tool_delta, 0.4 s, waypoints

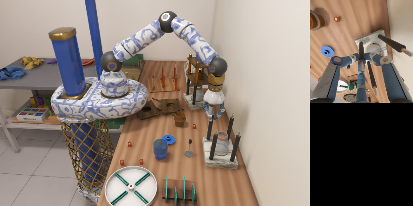R 260 591 814, 2 100 -2, 56 -3 -83, 12, tips 0 -13 146, 13 8 146, -12 7 146. Base. Camera 762, -1 53 85, 100 1 0

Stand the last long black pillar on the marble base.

R500500510500500500488t500509495i485493492m514492492 B500500500
